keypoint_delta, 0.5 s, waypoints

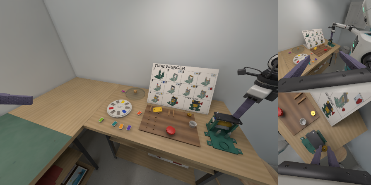R 489 354 308, 0 100 1, 87 -1 50, 23. L -277 148 134, 86 38 35, 46 -25 -85, 128. Base. Camera 489, 0 58 81, 100 0 0

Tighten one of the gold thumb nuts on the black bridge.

R499500501521500531480500466 L500500500 B500500500
